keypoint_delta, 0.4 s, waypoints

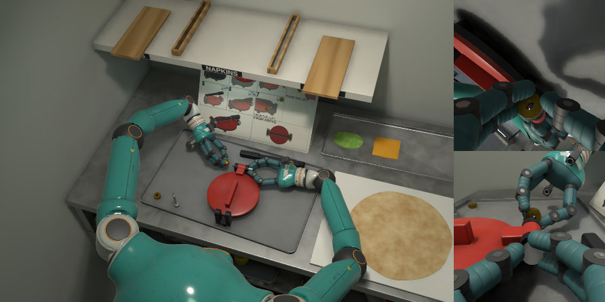R -12 1330 973, -95 10 30, 30 0 95, 6, tips 0 -12 145, 12 7 146, -12 14 146. L -114 1332 1014, 52 46 -72, 45 57 69, 11, tips 0 18 146, 12 -3 145, -12 -17 147. Base. Camera 1374, -6 78 62, 100 7 0

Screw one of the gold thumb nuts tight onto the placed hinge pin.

R501501500502497506499497496t500508497i500501500m500487495 L509501494497493492507507507t500496498i500500500m500506498 B500500500
